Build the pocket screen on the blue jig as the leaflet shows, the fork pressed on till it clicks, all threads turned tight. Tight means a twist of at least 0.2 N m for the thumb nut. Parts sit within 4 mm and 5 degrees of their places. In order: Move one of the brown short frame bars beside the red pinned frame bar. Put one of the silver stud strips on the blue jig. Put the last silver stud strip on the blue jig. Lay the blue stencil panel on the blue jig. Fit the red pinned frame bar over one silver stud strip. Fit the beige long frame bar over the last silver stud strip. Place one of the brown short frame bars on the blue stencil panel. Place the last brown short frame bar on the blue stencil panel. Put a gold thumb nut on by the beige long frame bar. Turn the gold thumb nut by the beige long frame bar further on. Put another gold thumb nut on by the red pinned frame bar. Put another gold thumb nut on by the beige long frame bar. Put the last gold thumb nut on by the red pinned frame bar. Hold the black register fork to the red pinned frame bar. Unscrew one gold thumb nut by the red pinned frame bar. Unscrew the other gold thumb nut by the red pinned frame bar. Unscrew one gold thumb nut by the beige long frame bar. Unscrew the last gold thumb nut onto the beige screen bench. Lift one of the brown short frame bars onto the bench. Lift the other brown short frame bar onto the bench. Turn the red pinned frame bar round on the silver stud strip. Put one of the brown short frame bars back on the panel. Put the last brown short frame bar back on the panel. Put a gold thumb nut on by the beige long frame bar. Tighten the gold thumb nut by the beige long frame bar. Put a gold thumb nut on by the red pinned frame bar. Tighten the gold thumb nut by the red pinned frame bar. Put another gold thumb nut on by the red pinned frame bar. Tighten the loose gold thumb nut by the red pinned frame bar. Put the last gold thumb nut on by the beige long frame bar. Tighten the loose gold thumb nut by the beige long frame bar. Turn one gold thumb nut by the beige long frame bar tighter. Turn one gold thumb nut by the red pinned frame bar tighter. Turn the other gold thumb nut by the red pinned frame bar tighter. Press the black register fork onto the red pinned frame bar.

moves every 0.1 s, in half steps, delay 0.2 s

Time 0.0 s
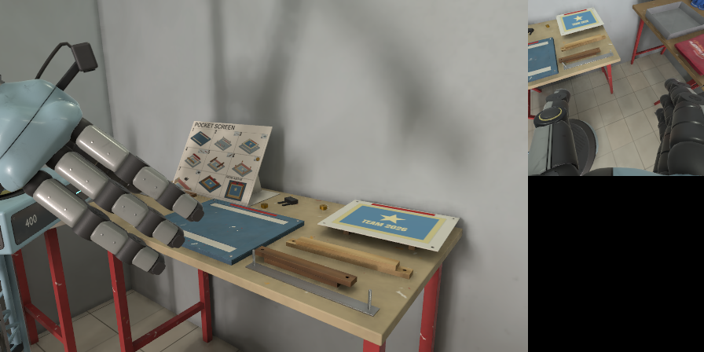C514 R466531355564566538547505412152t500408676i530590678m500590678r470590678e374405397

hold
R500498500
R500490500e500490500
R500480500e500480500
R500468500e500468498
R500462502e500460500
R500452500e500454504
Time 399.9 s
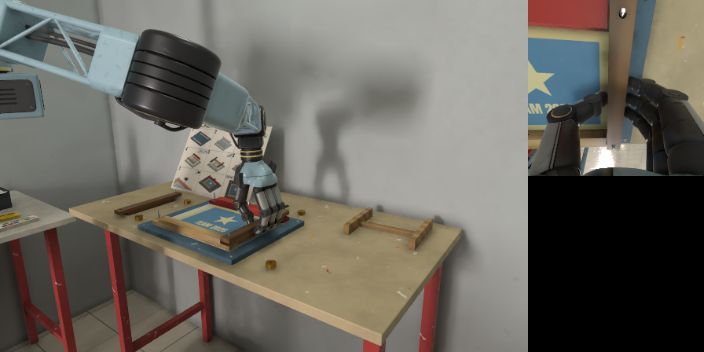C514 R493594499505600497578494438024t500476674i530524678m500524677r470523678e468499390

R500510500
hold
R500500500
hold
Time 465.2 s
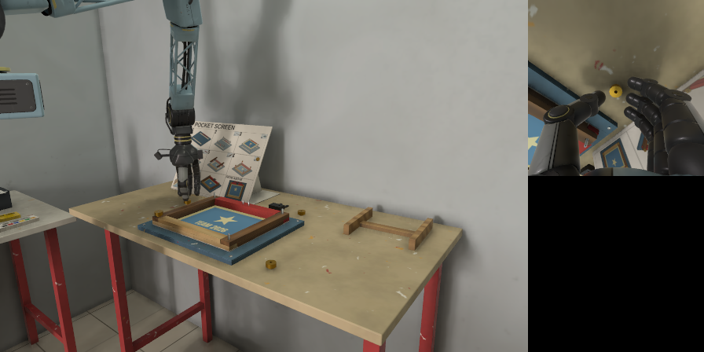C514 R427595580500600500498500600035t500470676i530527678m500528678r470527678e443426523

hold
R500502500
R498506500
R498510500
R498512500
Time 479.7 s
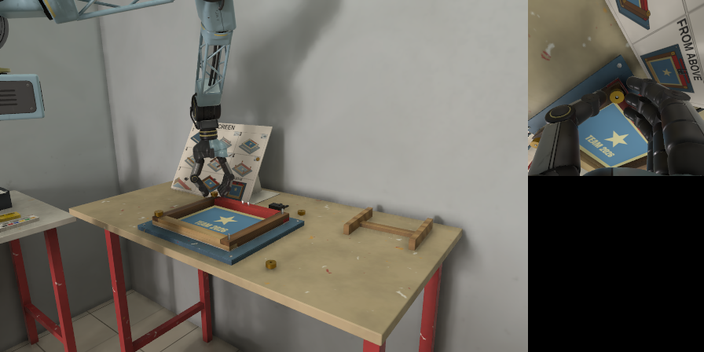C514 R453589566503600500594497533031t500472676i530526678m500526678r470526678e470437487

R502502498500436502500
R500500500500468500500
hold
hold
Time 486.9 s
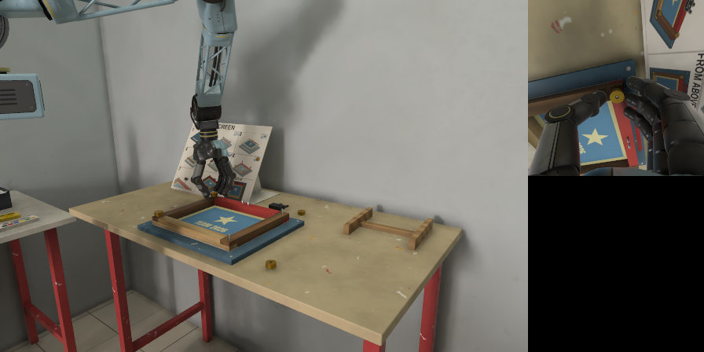C514 R453589565503600502575497566031t500472676i530526678m500526678r470526678e471437485

hold
R500498500500504500500m500499500
R500498500500520500500t500503500i500497500m500496500r500496500
R498500500500540500500t500504500i500496500m500494500r500495500e490488517
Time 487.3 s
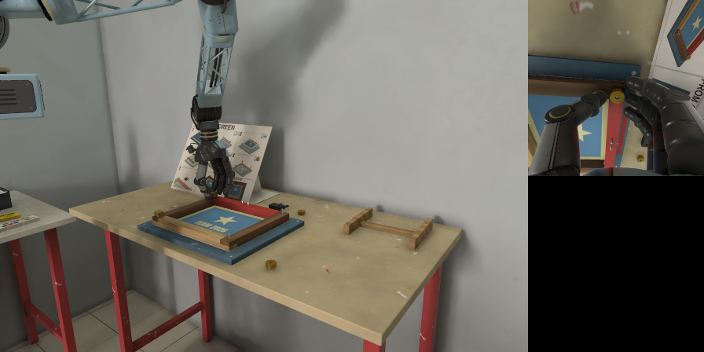C514 R453590565502600502559497581031t500472676i530526678m500526678r470526678e472439484

R498500502500564500500t500504500i500496500r500495500e483476526
R498500502500580500500t500504500i500496500m500498500r500495500
R500500500500588500500t500504500i500496500m500499499r500496500
R500500498500588500500t500500501i500501500m500498499r500499500
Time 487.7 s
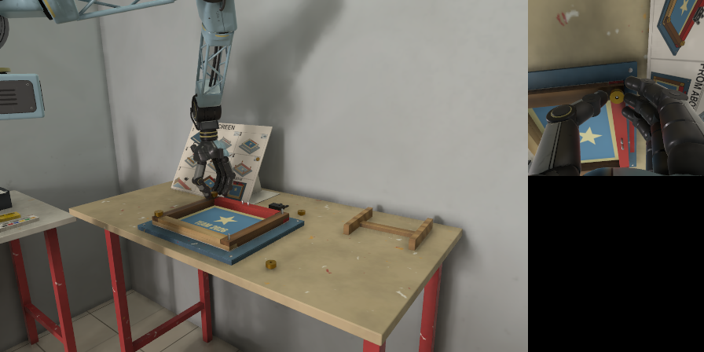C514 R453590566503600502577497563025t500475676i530523678m500523679r470522678e470436487

R500498500500588500500t500503498i500499499m500495498r500499499
R500498504500590498500t500508497i500498499m500493498r500497498e483482526
R500500504500590498500t500512495i500495498m500492498r500495498
R500500504500592500500t500510496i500496499
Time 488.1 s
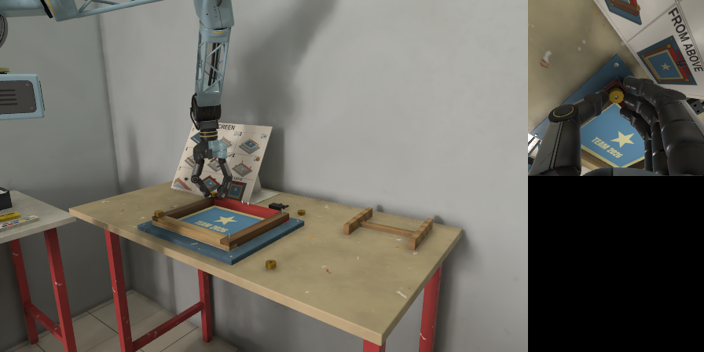C514 R453590566503600500600497506023t500476676i530521678m500522678r470519678e467433491

R502500500500594500500i500496499m500491498
R504498500500596500500r500498500e481482524
R502500500500598498500
R502500500500598498500t500509497
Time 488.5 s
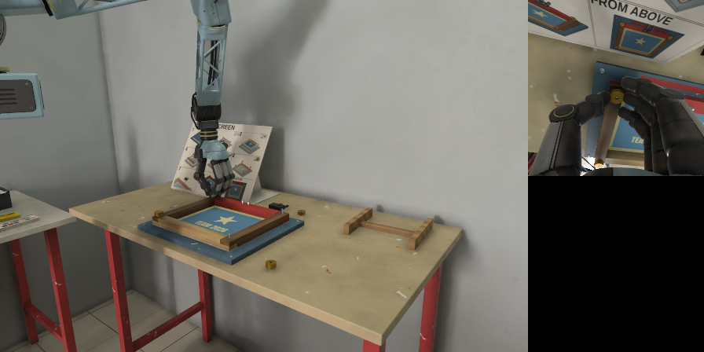C514 R453590566502600498583497445019t500480674i530516676m500522678r470515676e464431496

R502500498500600500500m500490497
R504500498500602500500
R504500498500606500500e475480525
R502500498500606500500t500510497
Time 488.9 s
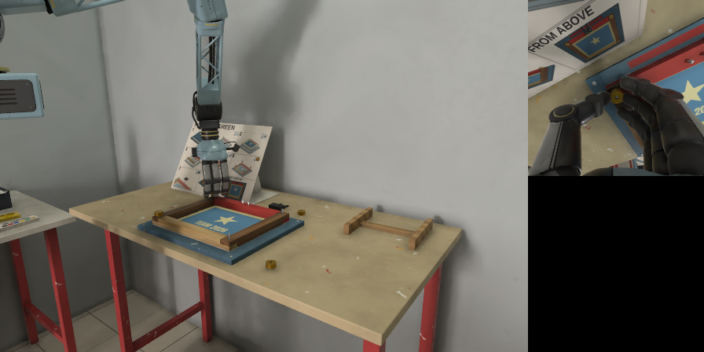C514 R453590567501600497529497404019t500479674i530515676m500522678r470513676e460427501

R502498496500606500500r500499500
R502500496500606500500i500499500
R502500496500608498500
R503500494500612498500m500489497e461476538
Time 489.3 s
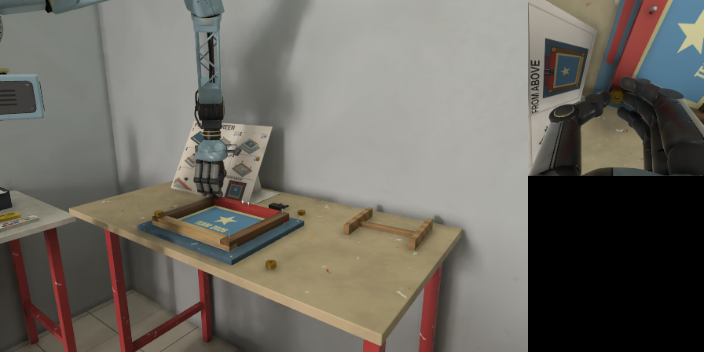C514 R453590567498600498456497410019t500479675i530515676m500521678r470513676e455423506

R503500494500614500500
R501498494500616500500
R501500494498616500500e455480539
R498500496498614500500
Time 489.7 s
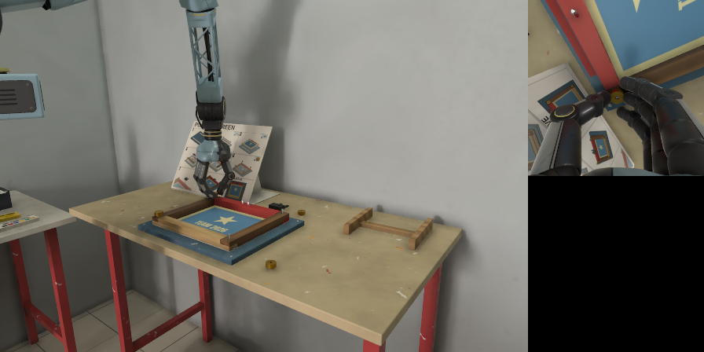C514 R454590566497600500406497467019t500480675i530514676m500522679r470513676e449419512

R498500496500612500500
R498500496500602500500
R496500496500592500500
R496500498498570500500
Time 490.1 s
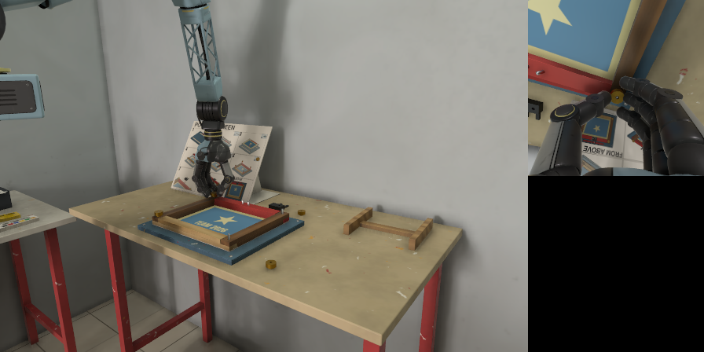C514 R454590566497600502411497546019t500480675i530514676m500522679r470513676e441415519

R496500498498538500500t500508497
hold
R498500498500500500500
hold
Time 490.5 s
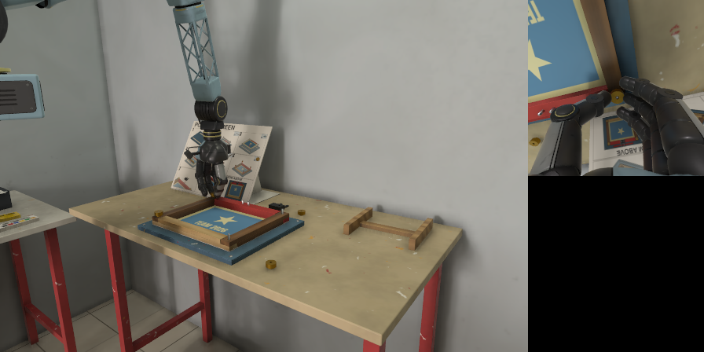C514 R454590566498600503444497583019t500480675i530514676m500522679r470512676e436414523

Rt500506498m500490497
R498498500500490500500t500502499m500496499e509500491
R498498500500476500500t500499500m500501500e520502482
R498498498500442500500i500501500r500501500
R500500500500406500500i500502500m500501500r500502500
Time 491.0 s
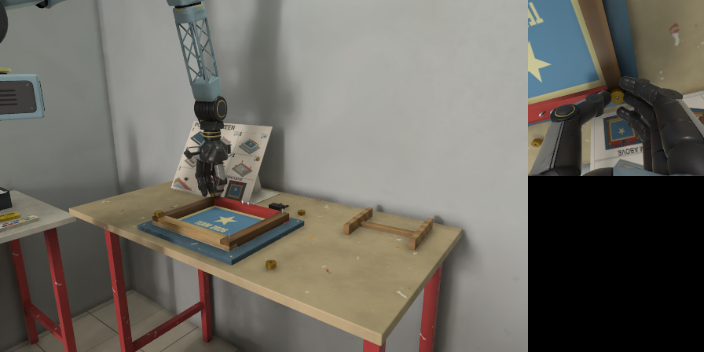C514 R454590566498600503443497582019t500480675i530514676m500522679r470512676e436414523

R502500502500386500500t500499500m500501500
R502500502500382500500t500498500i500504500m500502500r500504500
R500500502500386502500t500494500i500507501m500505499r500508501
R500500502500388502500t500494500i500508501m500503499r500510501
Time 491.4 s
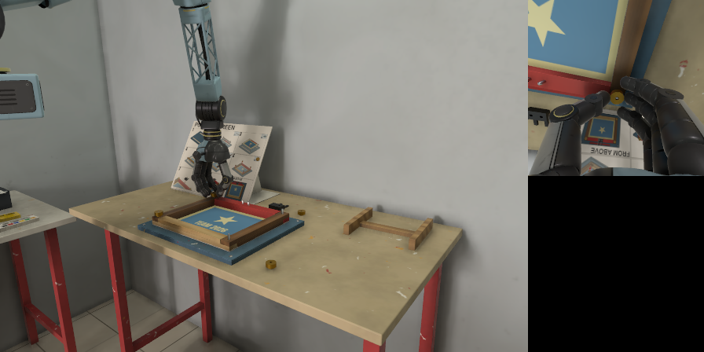C514 R454589566498600501408497539023t500478675i530515676m500525679r470514676e444416516

R502500502500400500500i500507502m500501499
R502500502500412500500m500499499r500505501e520514480
R498500502500420500500i500503501r500503501
R498502502500414500500m500499500e518514482
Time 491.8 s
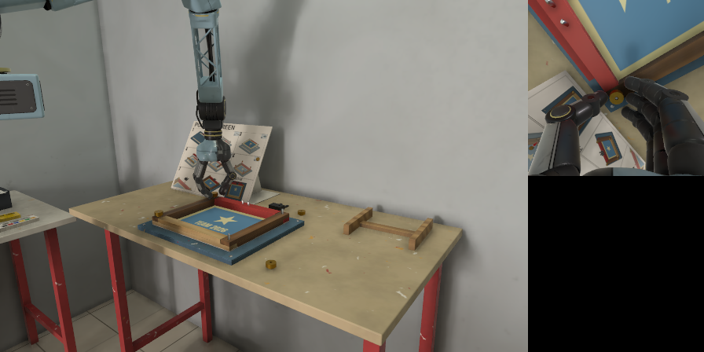C514 R454589566497600499407497463032t500473675i530523677m500528678r470523677e453421508

R498500500500404502500
R498500500500398502500e527522473
R498500500500398500500
R496500500500398500500
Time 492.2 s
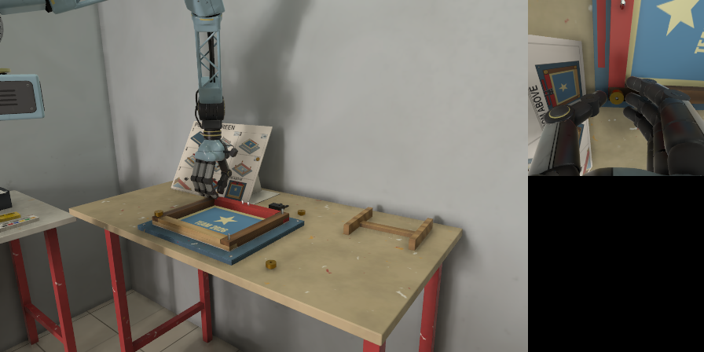C514 R454589566498600497446497416032t500472675i530526678m500527678r470525678e457424504

R498500500500398500500
R498500498500400502500
R498500500500400502500e516516480
R498500500500402500500
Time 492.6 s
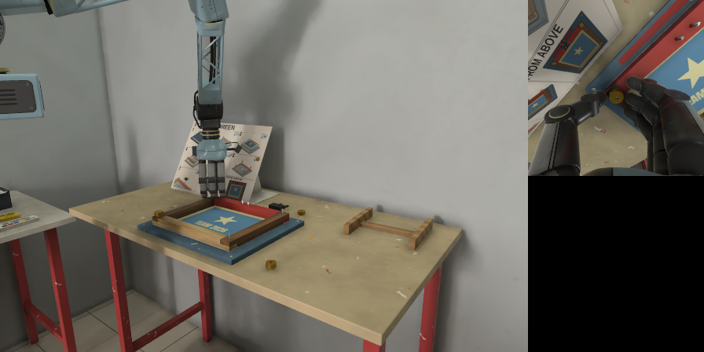C514 R453589566501600497516497401032t500472675i530526678m500527678r470526678e462428499

R498500500500404500500
R498500496500406502500
R500500498500408502500
R498500498500408500500
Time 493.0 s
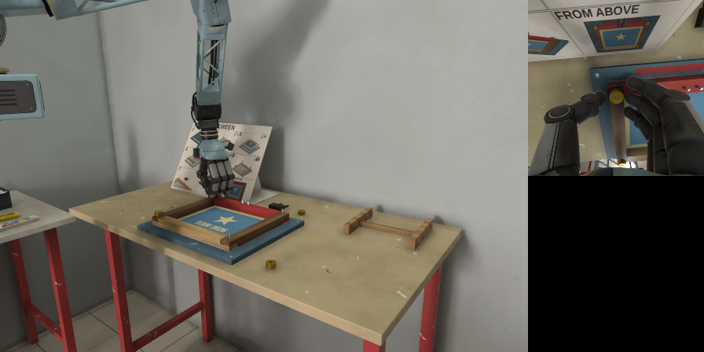C514 R453589566503600497575496434032t500472675i530526678m500527678r470526678e465431495

R498500498500410500500
R500500498500410500500
R500500498500410502500
R500500498500410502500
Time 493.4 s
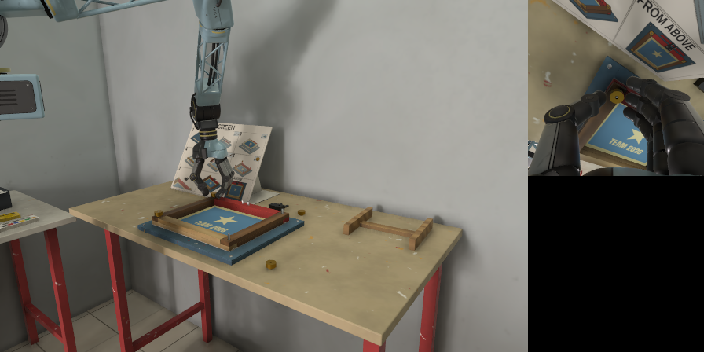C514 R453589566503600499600497494032t500472675i530526678m500527678r470526678e468434491

R500502496500412502500
R502502498500414500500
R502502498500424500500
R500502500500454500500
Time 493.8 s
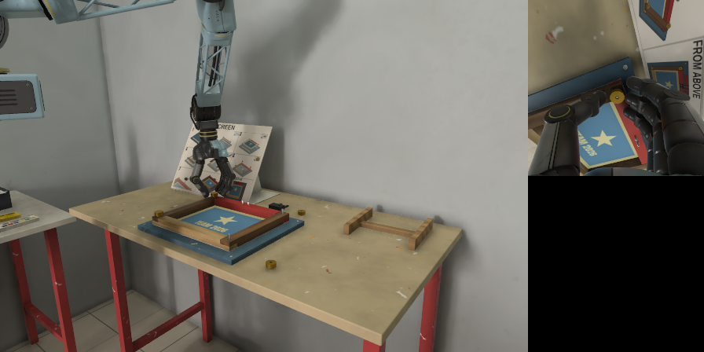C514 R453589566503600501584497554032t500472675i530526678m500527678r470526678e470437487

R498500500
hold
hold
R500500500500520500500m500499500r500499500
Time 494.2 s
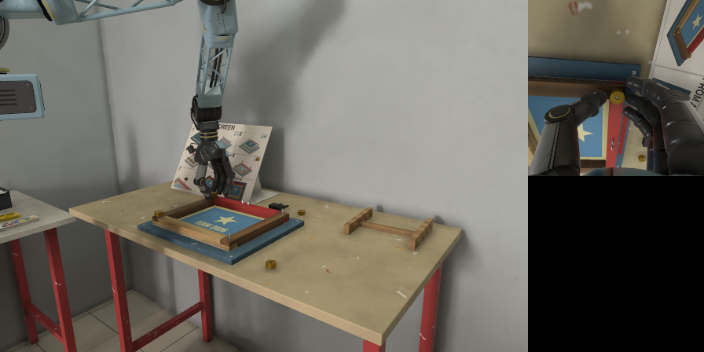C514 R453590565502600502560497580032t500472675i530526678m500527678r470526678e472439485

R500500500500540500500t500503500i500496500m500496500r500496500e493486511
R500500500500564500500t500504500m500495500r500495500e483476526
R500500502500578500500i500496500m500495500r500495500
R500498502500586500500t500504501i500496500m500499500r500495500
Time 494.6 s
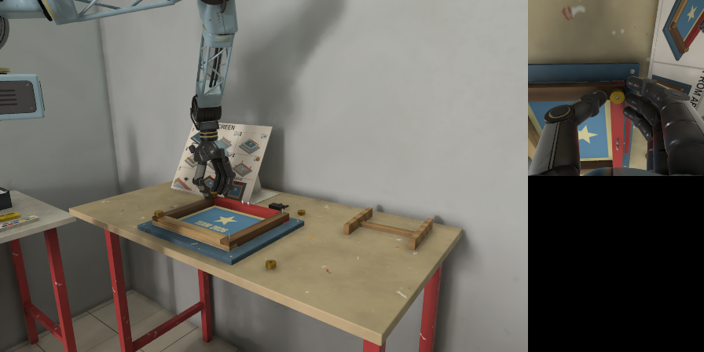C514 R453590565502600502570497571030t500472675i530525678m500526678r470525678e471438486

R500498500500588500500t500504500i500496500
R500500500500588498500t500504500r500498500
R500500502500590498500t500502499i500499500m500496499
R502500504500590498500t500506498i500498499m500494499r500497499e483482524
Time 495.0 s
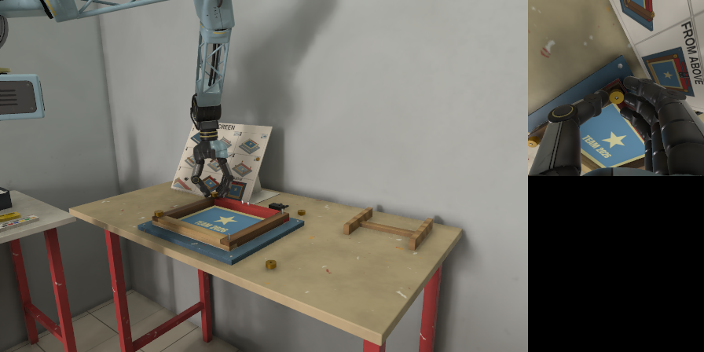C514 R453590566503600500598497522024t500476676i530520678m500524679r470519678e468434490

R502498502500592500500t500510496i500496498m500492498r500495498
R502498500500594500500t500510496
R502498500500594500500t500512496i500496499m500492498r500495499
R502498500500596498500t500511496e479480526
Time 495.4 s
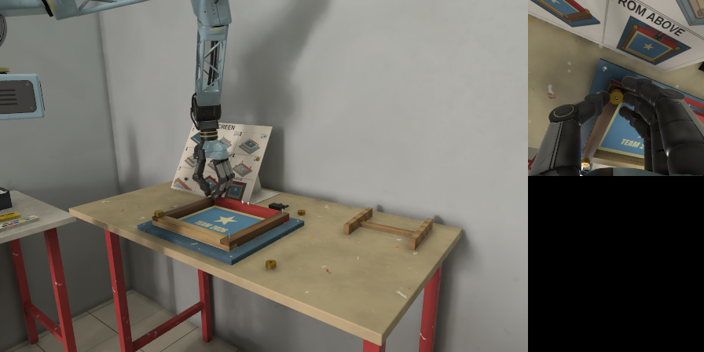C514 R453590566503600498591497459020t500478675i530518677m500522678r470516677e465431495

R502498500500598498500
R504498498500600498500i500498500m500490497
R504498498500600500500e479480522
R504498498500602500500t500510497i500499500
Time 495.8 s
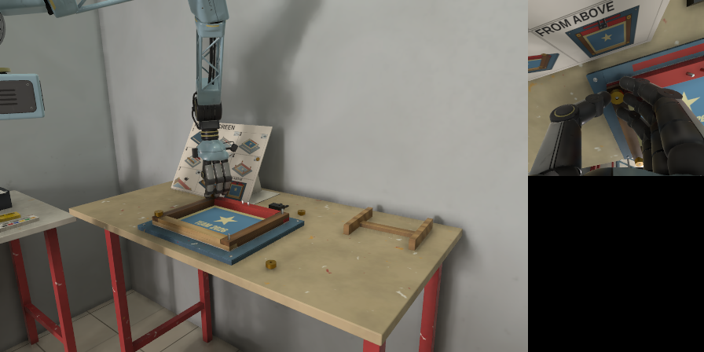C514 R453590567501600497545497411019t500480675i530514676m500522679r470512676e461428500

R504498498500604500500t500509497
R504498496500606498500i500501500m500491497
R502498496500608498500t500507498m500492498r500501501e468476531
R502498496500610500500t500506498i500502501
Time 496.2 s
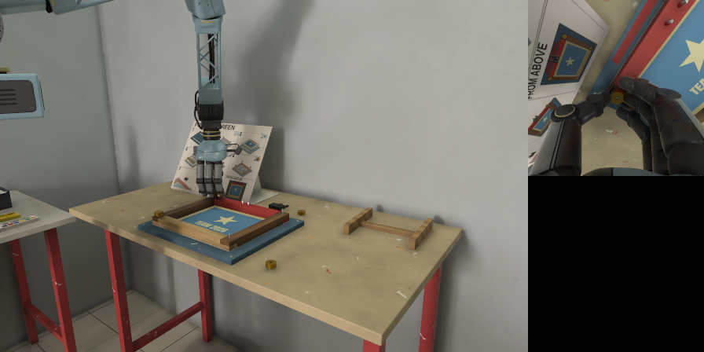C514 R454590567499600497475497403019t500480675i530513676m500522679r470511676e457424505

R502498496500612500500e464476532
R503498494500616500500t500505499i500502501m500492498r500501500
R500498496500618498500t500504499m500493498r500502500
R498498496500620498500t500502499i500502500
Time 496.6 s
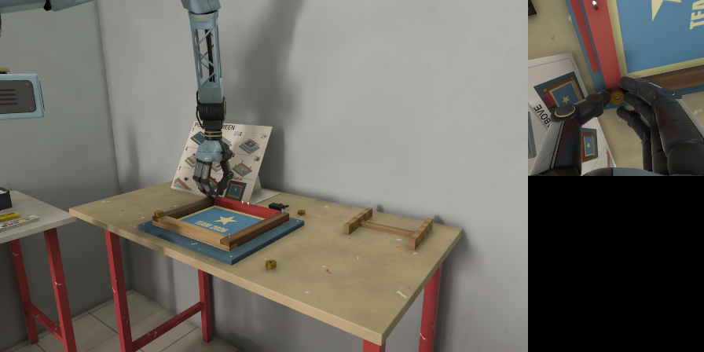C514 R454590566497600499415497448020t500480675i530514677m500523679r470512677e451420510

R498500496500622500500t500501499m500494498r500502500
R498500496500616500500i500502500e455486539
R498498498500602500500t500503499m500493498
R498498498500590500500t500506498i500499500m500492497r500499500
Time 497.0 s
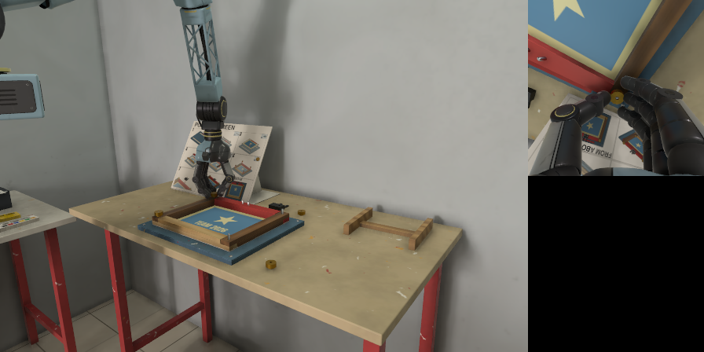C514 R454590566497600502408497540021t500479676i530516677m500523679r470514677e440415520

R500500498500564500500t500510497i500496499m500490497r500497499
R500500498498532500500r500496499
hold
R500498500t500507498r500499500
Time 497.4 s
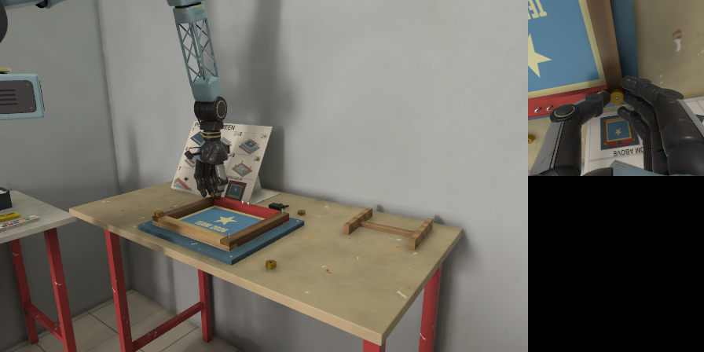C514 R454590565498600503443497582020t500480675i530515677m500523679r470513677e436414523

Rt500505498i500501500m500491497r500501500
Rt500503499i500502501r500502501
Rt500502499m500493498r500503501
R500498500500492500500t500501499i500501500m500496499r500501500e509500491
R500498500500484500500t500501500i500499499m500501500r500499499e520502482
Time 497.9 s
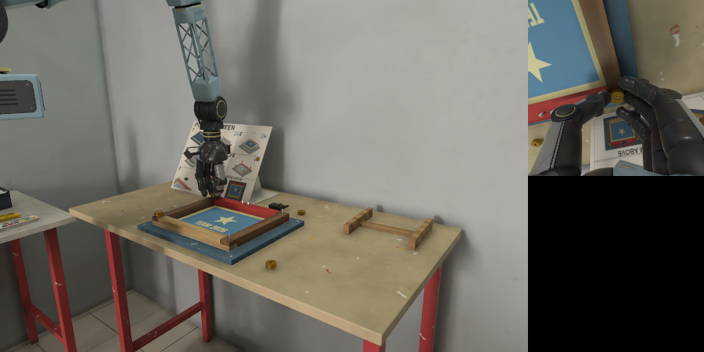C514 R454590565498600502444497583020t500480676i530514676m500523679r470512676e435414524

R502498498500456500500t500501500i500499499
R502498500500418500500t500499500i500501500m500501500r500500499
R502500502500392500500m500501500r500501500
R500500502500384502500t500498500i500502501m500501500r500502501
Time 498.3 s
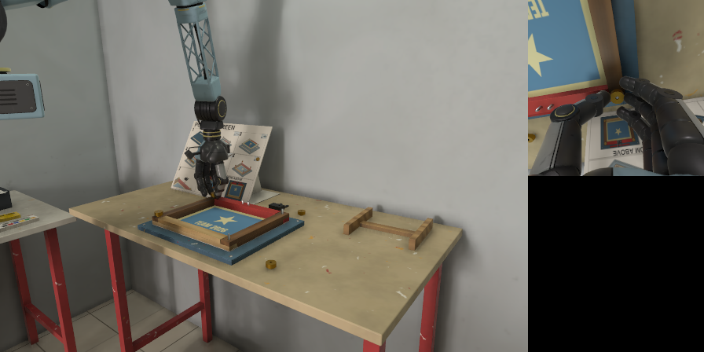C514 R454590565498600502433497574022t500479676i530514676m500524679r470512676e439414521

R500500502500384502500t500495500i500506501m500505500r500507501
R502500502502386502500t500492500i500509501m500504499r500511501e545524459
R500500502502396502500t500495500i500509501m500502499r500511501
R500500502500410500500m500498499
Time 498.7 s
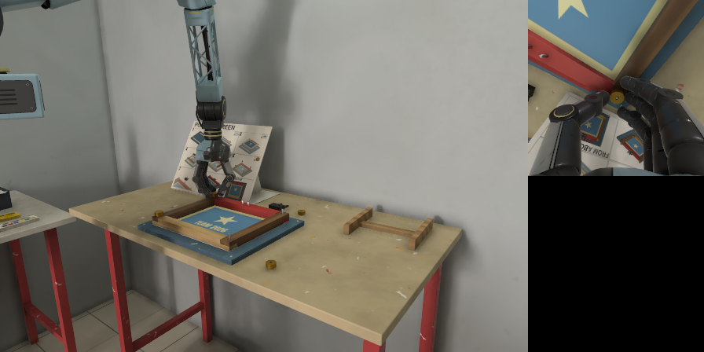C514 R454589566497600500400497505026t500477676i530516677m500526679r470514677e448418512

R500500502500418500500r500504501e518512484
R498500500500416500500
R496500502500406500500
R498500500500400500500i500501500
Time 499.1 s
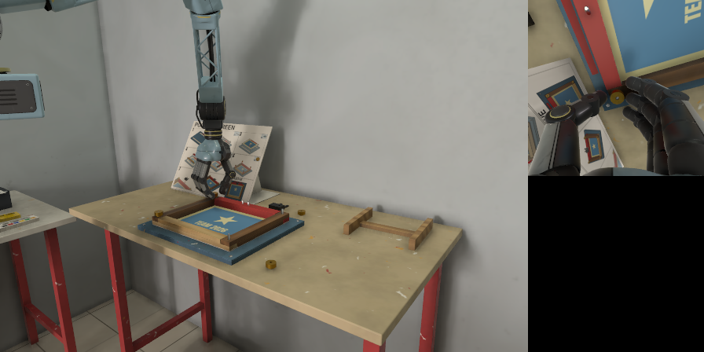C514 R454589566497600498419497441032t500472676i530525678m500527678r470525678e454422507

R498500500500398502500
R498500500500398502500e523522475
R498500500500398500500
R498500500500398500500
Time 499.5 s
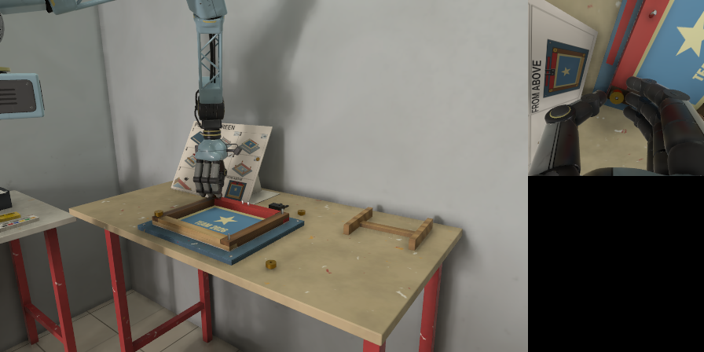C514 R454589566499600497484497401032t500472676i530526678m500527678r470525678e460427500

R498500500500400500500
R498500498500402502500
R498500500500404502500
R498502498500406500500
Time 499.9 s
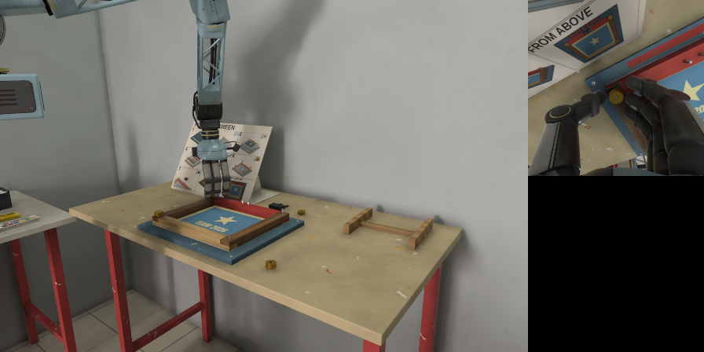C514 R453589566501600497545496411032t500472676i530526678m500527678r470525678e463430497

R498500498500406500500
R498500498500408500500
R500498498500410502500
R500500498500410502500
